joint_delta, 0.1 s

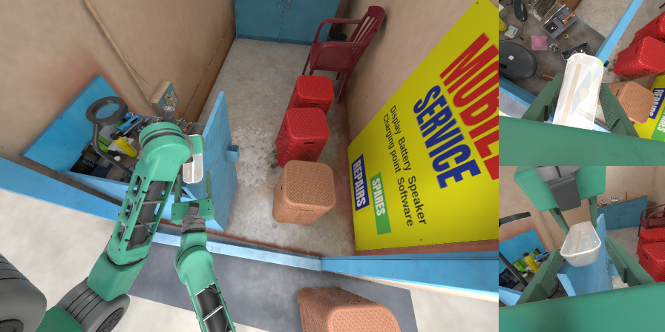R joints -68 -13 24 89 111 24 56, 306 331 257, 64 77 1, 77 -64 0, 78. L joints 13 -52 69 106 18 -115 69, 373 412 268, 36 44 -82, 77 -63 0, 62. Torso joints 314. Base. Camera 248 43 758, 35 32 -88, 67 -75 0

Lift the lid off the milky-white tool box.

R515557492441512475503500 L501501501498503498501488 B500500500
